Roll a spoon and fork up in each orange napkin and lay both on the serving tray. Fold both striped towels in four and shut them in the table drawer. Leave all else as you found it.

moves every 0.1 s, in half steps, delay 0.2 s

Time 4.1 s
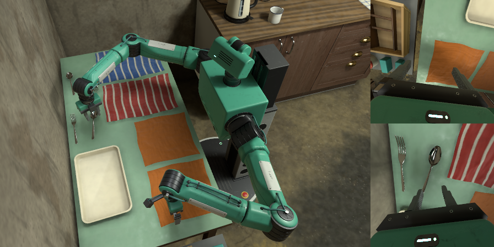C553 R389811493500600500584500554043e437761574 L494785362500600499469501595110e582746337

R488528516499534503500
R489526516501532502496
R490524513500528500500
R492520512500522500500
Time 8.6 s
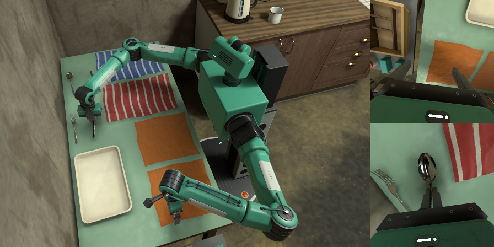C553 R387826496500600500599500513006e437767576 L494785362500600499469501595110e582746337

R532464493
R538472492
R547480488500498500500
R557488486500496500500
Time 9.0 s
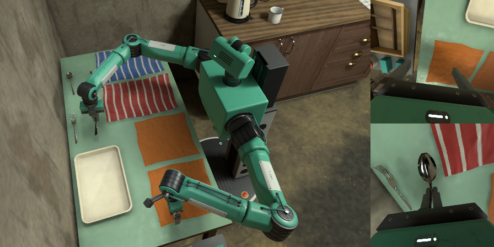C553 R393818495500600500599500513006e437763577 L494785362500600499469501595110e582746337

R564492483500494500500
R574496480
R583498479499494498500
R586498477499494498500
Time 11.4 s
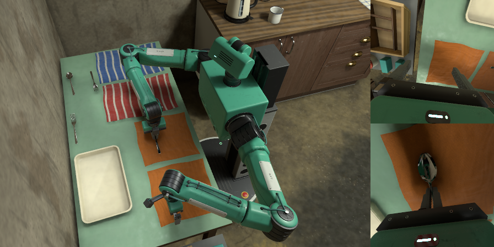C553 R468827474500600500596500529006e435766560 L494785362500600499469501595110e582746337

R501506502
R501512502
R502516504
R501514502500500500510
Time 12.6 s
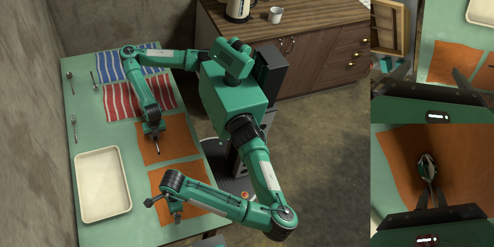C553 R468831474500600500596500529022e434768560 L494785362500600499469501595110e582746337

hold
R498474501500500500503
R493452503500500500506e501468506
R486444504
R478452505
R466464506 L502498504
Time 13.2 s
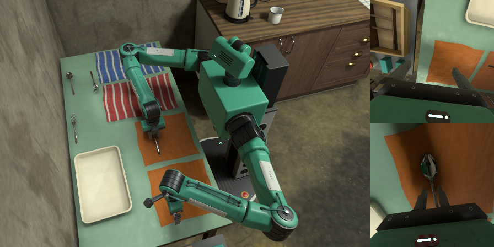C553 R467824474500600500596500528028e435763561 L494785362500600499469501595110e582745337

R454474509
R439484511
R429490514
R417494515
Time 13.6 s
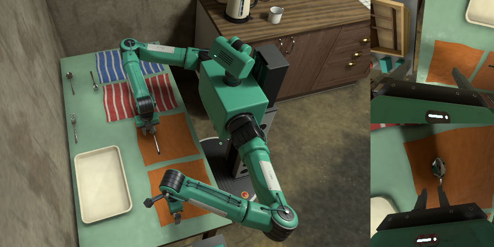C553 R457818476500600500596500529028e435761566 L494785362500600499469501595110e582745337

R408496514
R400496516
R396496517499498503503
R393496519
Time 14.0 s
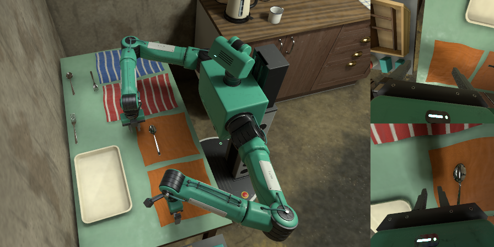C553 R438817478501600500596499529028e436762571 L494785362500600499469501595110e582745337

R390496518e501496502
R390496518
R389496516501500502500
R390496518
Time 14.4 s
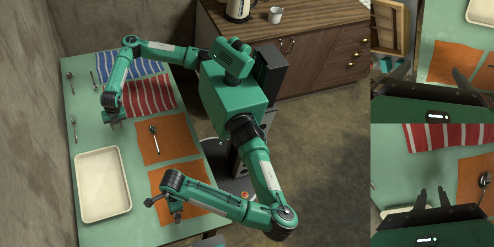C553 R415817481500600500596500530031e436762572 L494785362500600499469501595110e582746337

R394496518501498502500
R400496516
R403496514
R412498513
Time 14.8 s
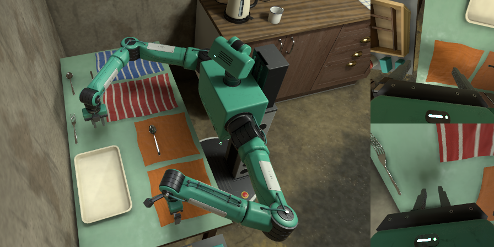C553 R393816484501600500595499530031e435762567 L494785362500600499469501595110e582746337

R421500513
R431504511
R439508510
R447514508
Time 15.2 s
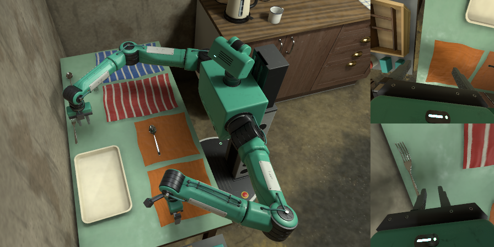C553 R375816487501600500595499530031e435763559 L494785362500600499469501595110e582746337

R453522508
R459528505
R463530505
R479520503
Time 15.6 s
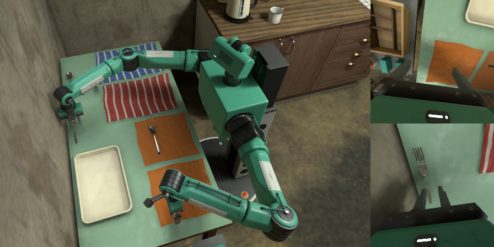C553 R366820488500600500595500530031e434765552 L494785362500600499469501595110e582746337

hold
hold
hold
R501504506499498503497
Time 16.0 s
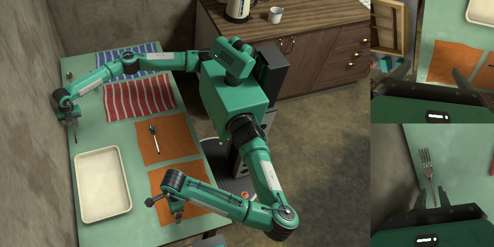C553 R362823488498600499595502530031e434767548 L494785362500600499469501595110e582746337

R505506507497498508495
R509504505495498513496
R512498503494500516497
R510502502496500511500
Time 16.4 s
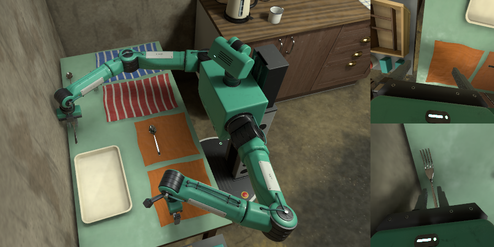C553 R362824488492600498595508530024e434767552 L493785362500600499469501595110e582746337

R505508502496500506500
R500516500498500505500
R496518502498500505497
R497518499498500505500
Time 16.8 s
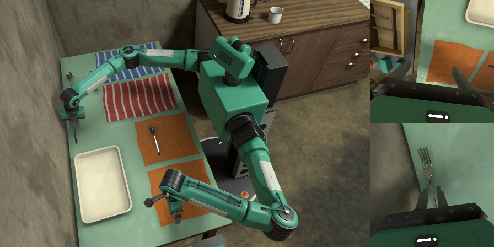C553 R363826488484599495594517530023e434768560 L494785362500600499469501595110e582746337

R497518499497500508500
R497518499
R496516500498500505500
hold
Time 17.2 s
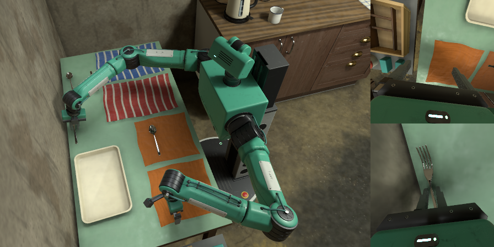C553 R362830488480598494593521530020e435770561 L494785362500600499469501595110e582746337

hold
hold
R501500502500500500495
hold
R501500502500500500495
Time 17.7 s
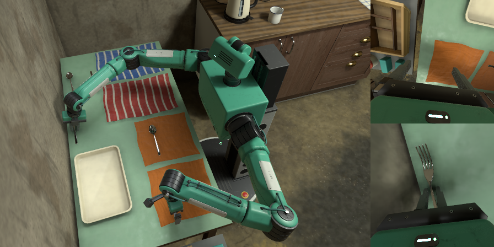C553 R361831487478597493593523530020e435771561 L494785362500600499469501595110e582746337

hold
R503498503500500500497
hold
R501498502500500500497
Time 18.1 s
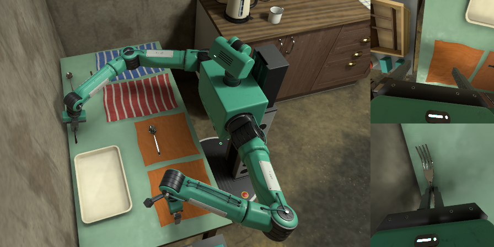C553 R361832487479597493593522530007e435771561 L494785362500600499469501595110e582746337

R501498502
hold
hold
hold
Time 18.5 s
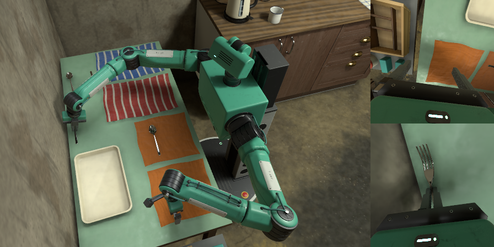C553 R361832487479598494593522530006e435771561 L494785362500600499469501595110e582746337

R512478501
R522460501
R529448501
R531452502
R533458501
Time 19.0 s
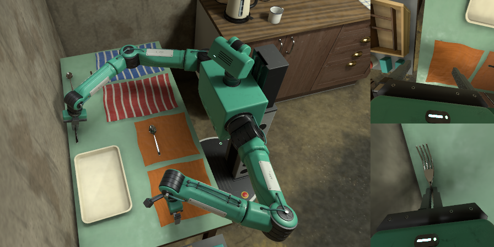C553 R364827487479597494593522530006e435767564 L494785362500600499469501595110e582746337

R537464499
R547474497e503482516
R557480495e504482520
R567488494499500498500
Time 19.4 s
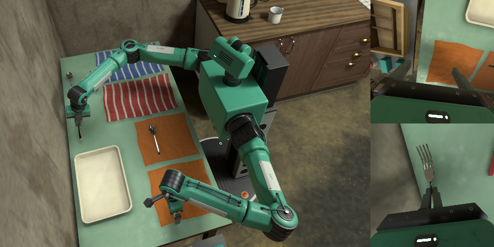C553 R370819487478597494593522530006e435764567 L494785362500600499469501595110e582746337

R577492492
R587494488498500496500
R593496488500500496500
R601498486
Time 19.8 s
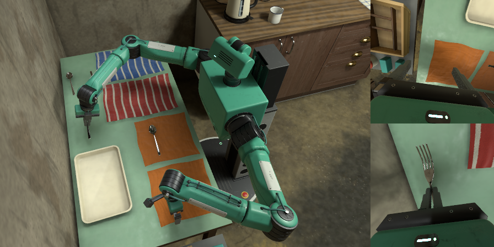C553 R386817485479598494593522530006e437761574 L494785362500600499469501595110e582746337

R605498486501500497500
R610498487
R610498487500500496500
R609498485500500496500e499492492
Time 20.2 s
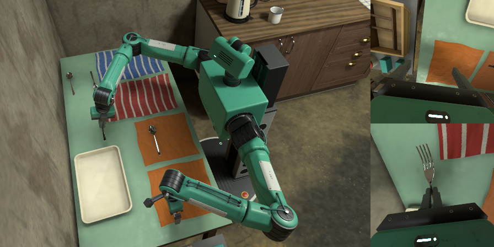C553 R407816482481598494593520530006e437760577 L494785362500600499469501595110e582746337

R607498486500500496500e497492484
R605498486e497492477
R599498487500500496500e496494476
R591498488
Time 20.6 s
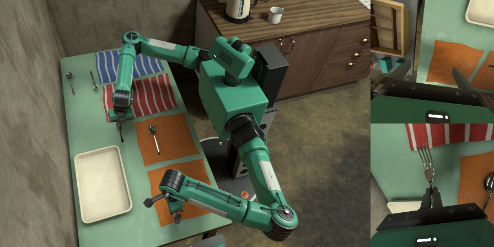C553 R429816479482598494594518530006e437758575 L494785362500600499469501595110e582746337

R583498490501500497500
R573502492501500497500
R567508493
R559514494
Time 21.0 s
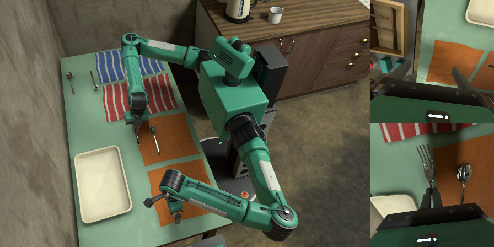C553 R446816477484599495594517530006e436758571 L494785362500600499469501595110e582746337

R552518494
R550522493
R548528494
R545530493499500498500
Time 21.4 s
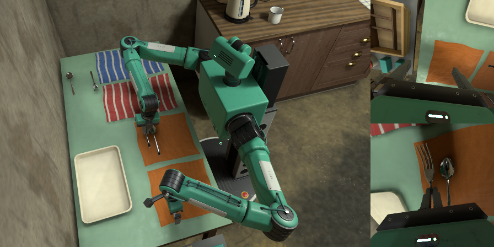C553 R459820475484599495594516530006e435759563 L494785362500600499469501595110e582746337

R541528495
R525516498
hold
hold
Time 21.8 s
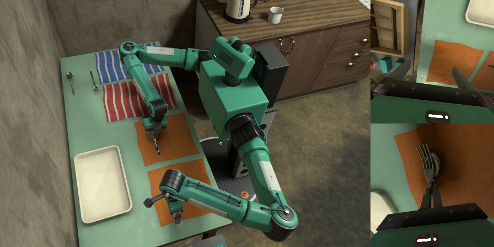C553 R468826473485599495594516530006e435763558 L494785362500600499469501595110e582746337

R502498504
hold
R503504501
R501508502
R501512502e501500493
R501510502500500500504e501500493
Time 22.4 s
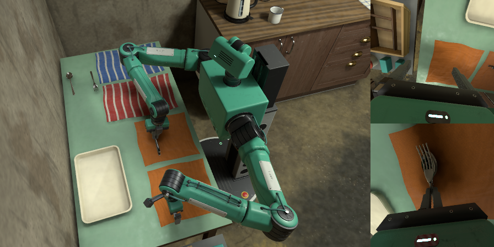C553 R468827473485599495594515530006e434764558 L494785362500600499469501595110e582746337

hold
R502502504500500500510
hold
hold
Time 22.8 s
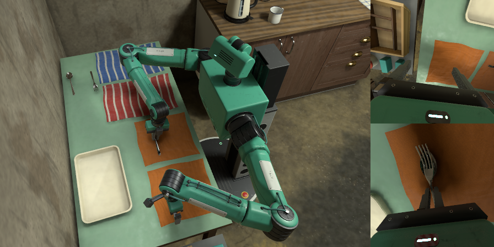C553 R468829473485599495594515530019e434763558 L494785362500600499469501595110e582745337

hold
R499472503
R494446507500500500506
R490438511
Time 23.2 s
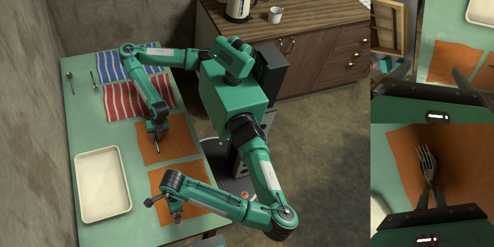C553 R468828473485599496594515530020e434763558 L494785362500600499469501595110e582745337

R486450517
R477462521
R468472527
R461482535499500503500
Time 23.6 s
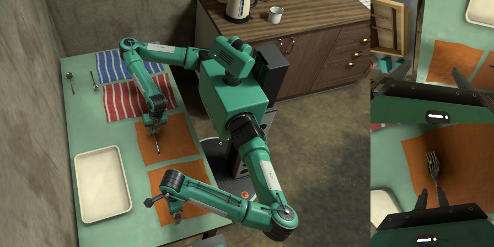C553 R465816476485599495594515530026e435757563 L494785362500600499469501595110e582745337

R455490542
R449494549
R442494552
R437496556
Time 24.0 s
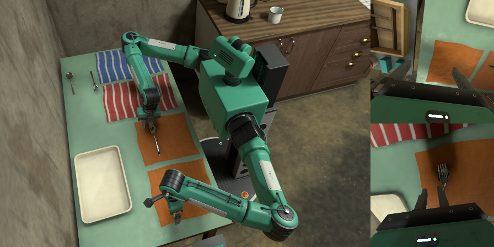C553 R455814484484599495594516530026e437757576 L494785362500600499469501595110e582745337

R434496558501500502500
R431496561
R429496562499500503500e529502570
R426496565
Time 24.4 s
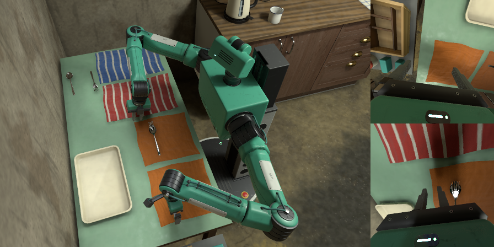C553 R441813495484599495594517530026e442758591 L494785362500600499469501595110e582745337

R423494569499500503500
R420494570
R420496570501500502503
R420496570502500504500
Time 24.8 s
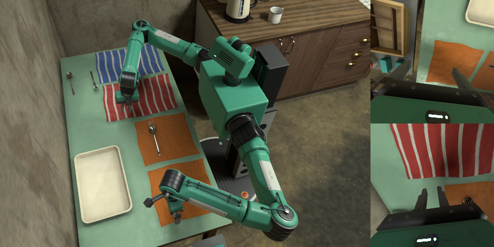C553 R425812509483598494594518530026e449760604 L494785362500600499469501595110e582746337

R418494571
R418494571e523500532
R418496571499500503500
R420494570
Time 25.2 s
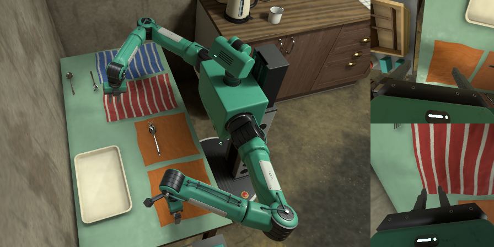C553 R408812523482598494594519530029e454761612 L494785362500600499469501595110e582746337

R420494570
R421496570
R423496569500500504500
R424494566
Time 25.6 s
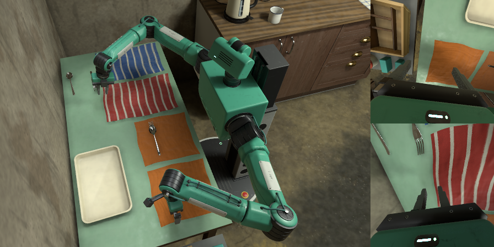C553 R390811538482598494593519530029e456762616 L494785362500600499469501595110e582746337

R427494563e495494493
R430496559
R434494558501500502503
R439496555
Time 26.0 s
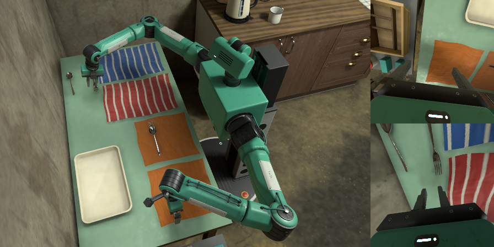C553 R375810551480598493593521530029e456762615 L494785362500600499469501595110e582746337

R442496552
R445496548
R449494544502500504500
R455494542
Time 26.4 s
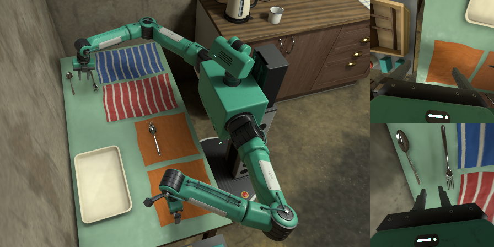C553 R362810562480598493593521530032e453762612 L494785362500600499469501595110e582746337

R460496537
R475498522
R492498508
hold
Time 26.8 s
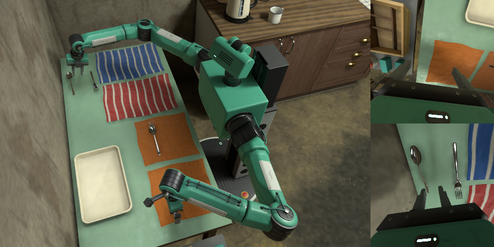C553 R353809569479598493593522530032e451762608 L494785362500600499469501595110e582746337

hold
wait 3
R502498499
hold
hold
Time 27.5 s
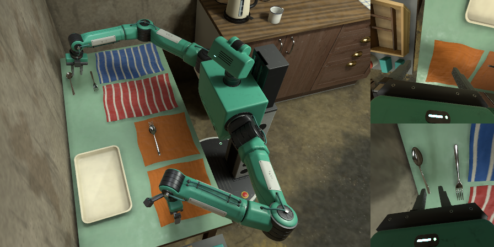C553 R353809569479598494593522530032e451762608 L494785362500600499469501595110e582746337

hold
R485516505500498500497
R466532508501496502494
R457544510501494502500
R457542510501494502500
R463542510503494501500
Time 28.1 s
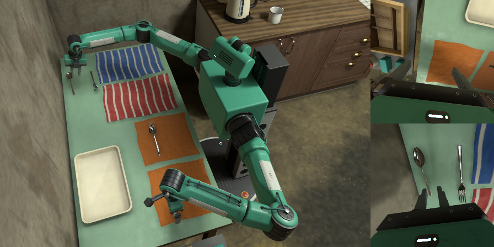C553 R348814570479597493592522532026e448765603 L494785362500600499469501595110e582746337

R466536508503494501496
R476532506
R486528502
R493528503
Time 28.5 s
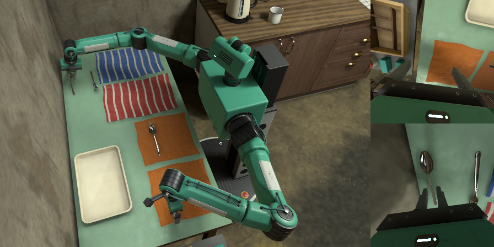C553 R340823571479598493590522536022e443769594 L494785362500600499469501595110e582746337

R496526502
R498524501
R500524500500500500497
R500514500
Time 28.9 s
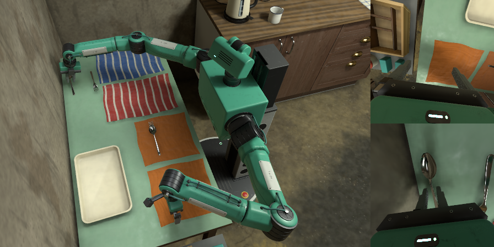C553 R338829572479597493590522536022e442772592 L494785362500600499469501595110e582746337

hold
hold
R503500501
hold
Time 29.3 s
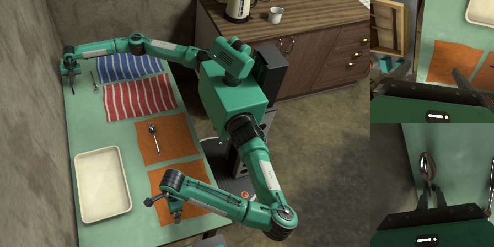C553 R338831572479598493590522537019e442772591 L494785362500600499469501595110e582746337

hold
R503500501500500500495
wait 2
R503498501498500501495
hold
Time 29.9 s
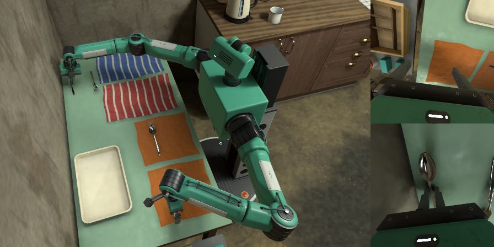C553 R338832572479598494590522537014e442773591 L494785362500600499469501595110e582746337

R503498501501500502497
hold
R502498499500500500500
hold
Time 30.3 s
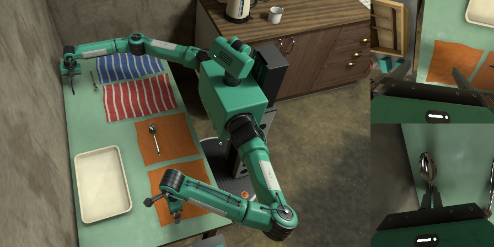C553 R338832572478597493590523537006e442773592 L494785362500600499469501595110e582746337

R502498499500500500497
R503498501500500500504
hold
hold
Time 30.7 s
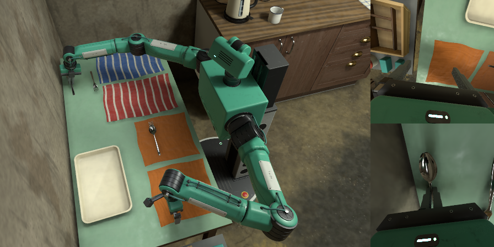C553 R338832572479597493590522537006e442773591 L494785362500600499469501595110e582746337

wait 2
R512478497 L502498499500506500500
R520458491 L503496497500514500496
R524446490 L504494494500518500500
R524450490 L503494492500520500496
R525454487 L501494493500522500500
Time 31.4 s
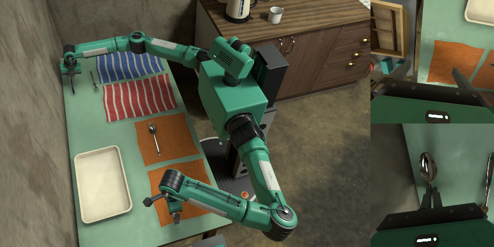C553 R340827570479597493590522537006e444769596 L494784362500600499475501597106e582746337

R527462482 L501494493500524500497
R529470476 L502494490501524502500
R532480473 L502492490501526502496
R535488465e508490514 L502492490500528500500
